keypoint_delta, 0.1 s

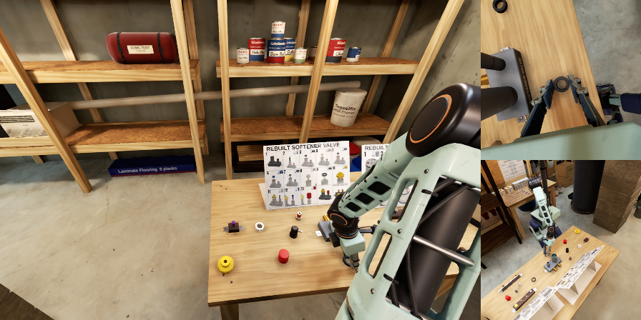R 392 668 372, 38 92 3, 9 0 -100, 36. Base. Camera 696, 0 56 83, 100 0 0

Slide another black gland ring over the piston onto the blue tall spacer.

R500495500503500466497500536 B500500500
